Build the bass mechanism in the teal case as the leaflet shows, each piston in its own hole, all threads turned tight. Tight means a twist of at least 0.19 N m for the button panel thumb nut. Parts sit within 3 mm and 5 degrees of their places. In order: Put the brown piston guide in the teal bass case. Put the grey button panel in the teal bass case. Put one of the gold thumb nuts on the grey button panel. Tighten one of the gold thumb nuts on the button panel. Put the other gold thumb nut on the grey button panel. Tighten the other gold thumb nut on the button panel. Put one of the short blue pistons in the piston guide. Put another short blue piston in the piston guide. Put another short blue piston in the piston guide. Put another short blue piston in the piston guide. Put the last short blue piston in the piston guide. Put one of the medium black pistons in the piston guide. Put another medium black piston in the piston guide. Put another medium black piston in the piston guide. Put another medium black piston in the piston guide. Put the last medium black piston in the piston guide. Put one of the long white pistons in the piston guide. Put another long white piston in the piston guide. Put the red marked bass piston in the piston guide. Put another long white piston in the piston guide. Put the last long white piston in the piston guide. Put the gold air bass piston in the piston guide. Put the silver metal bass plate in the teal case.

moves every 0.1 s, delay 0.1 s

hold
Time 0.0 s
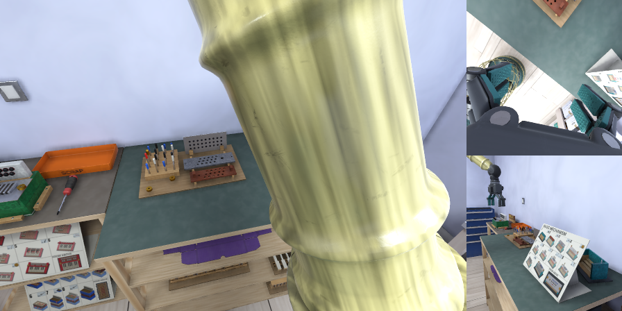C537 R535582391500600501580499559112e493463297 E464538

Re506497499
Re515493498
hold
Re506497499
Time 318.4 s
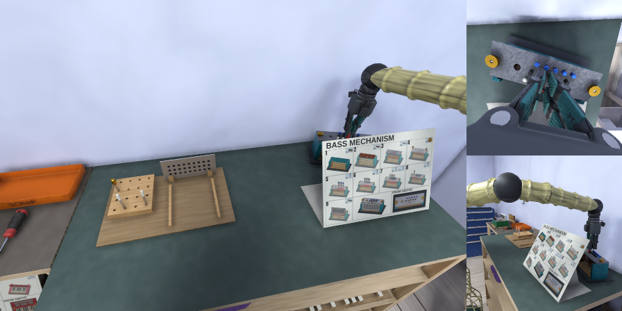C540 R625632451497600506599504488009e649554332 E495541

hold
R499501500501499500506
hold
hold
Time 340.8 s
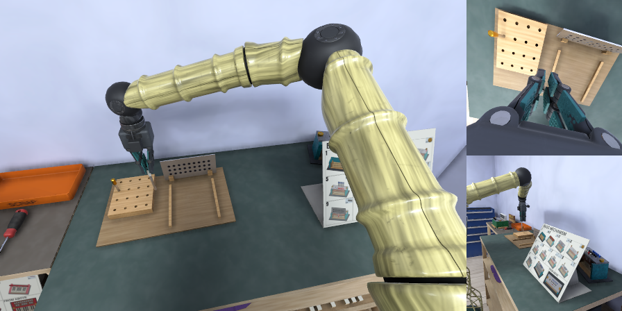C540 R438620383498600503598501518009e553533363 E495541

R551497516499503500500e546496498
R552496517e546497496
R551497516500502499500e545499495
R550497516500502499500e544501494
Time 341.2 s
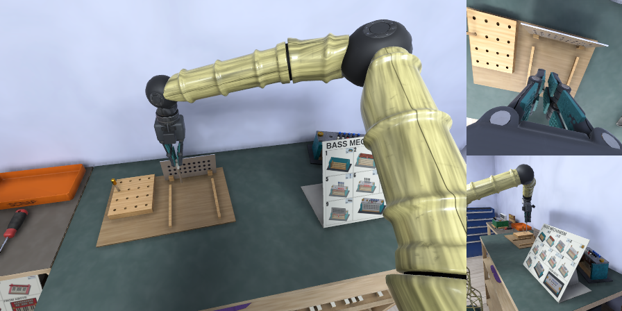C540 R460618391498600503599502514009e574532362 E495541

R550497516500502500500e543499492
R551497516500503500500e543499490
R551497516e541501489
R551497516500502499500e540502488
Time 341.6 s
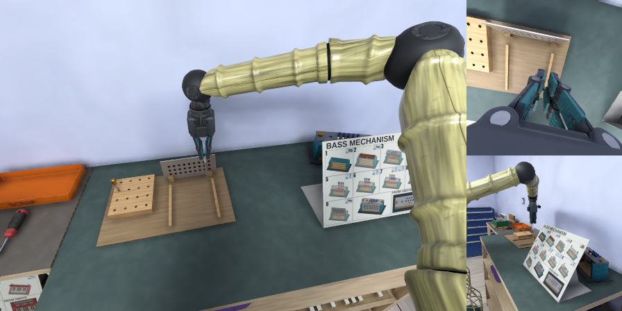C540 R482617398497600503599502511009e594532358 E495541

R550496516500502500500e539502487
R550497516500502500500e538503486
R551497516500502499500e536504485
R551497516500503499500e535505485
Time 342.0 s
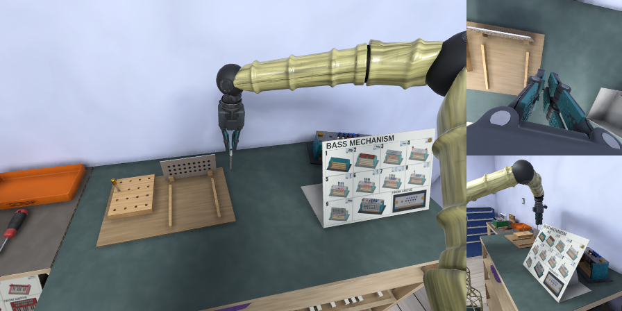C540 R505616406497600504600502508009e611533352 E495541

R550497516500503500500e534505484
R550497516500502500500e532504483
R550497516500502500500e530505483
R550496516500502500500e529506483
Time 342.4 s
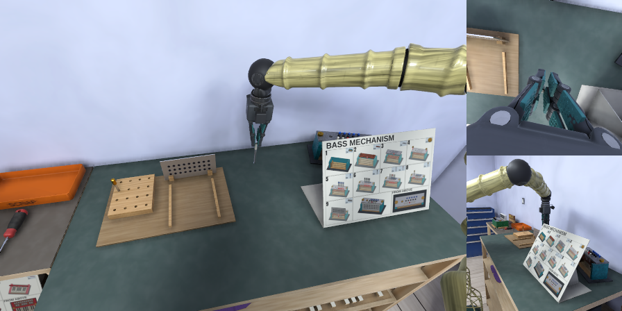C540 R524615412497600504600503505009e622535346 E495541

R550496516500502499500e526506484
R550497516500502499500e524506484
R550497516500502500500e523506484
R550497515500502500500e522506484
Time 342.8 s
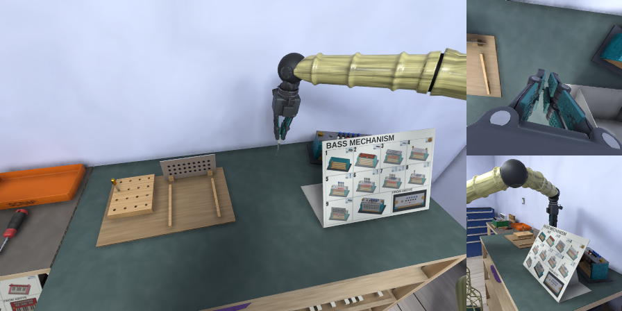C540 R547613420497600504600503502009e635538339 E495541

R550496515500503500500e520506485
R550497516e518506486
R550497516500502499500e516506487
R550497516501503499500e514506489
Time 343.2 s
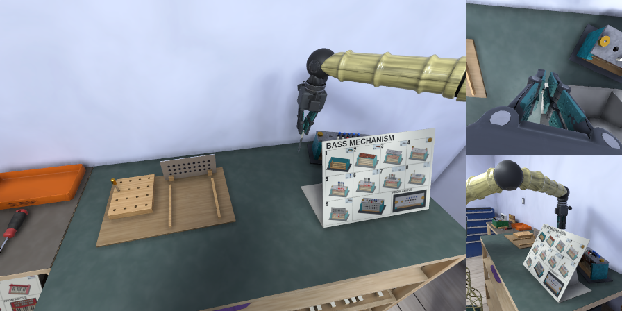C540 R569612428496600504600504498009e644541333 E495541

R550497516e513506489
R550496515500502500500e511506491
R549496515500502500500e509506493
R550497516500502500500e507505494
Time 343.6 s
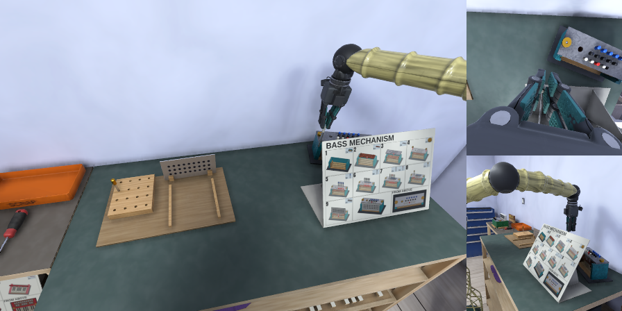C540 R594610436496600504600504495009e651545327 E495541

R550497516501503499500e505504496
R549496516501503499500e504504497
R549496516e502505500
R548497515500502500500e500505501
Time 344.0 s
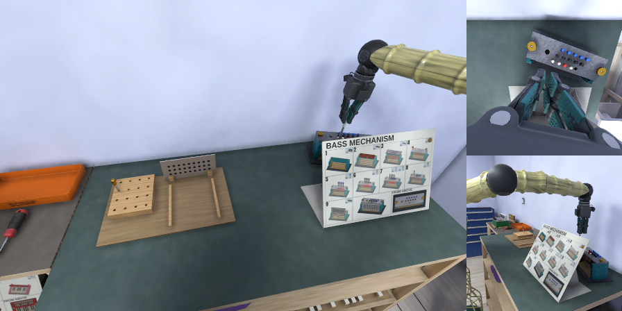C540 R616609444496600504600504491009e652547326 E495541

R545497514e498504503
R538497512501502499500e498503503
R527497509501502499500
R516498506
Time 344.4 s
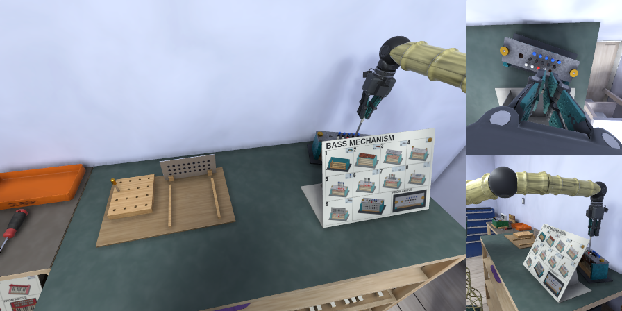C540 R634608449496600504599505488009e651548328 E495541

R506498503
hold
hold
hold
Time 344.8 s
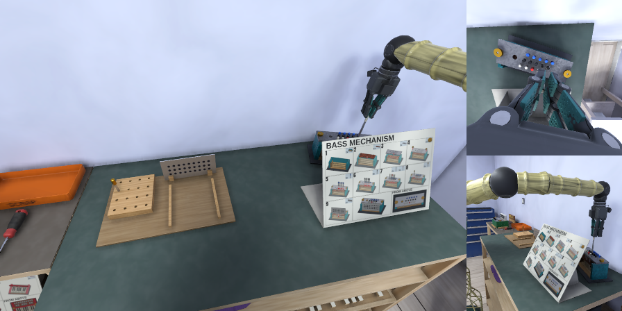C540 R636608450496600505599504488009e651548328 E495541

hold
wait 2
R498498499
hold
hold
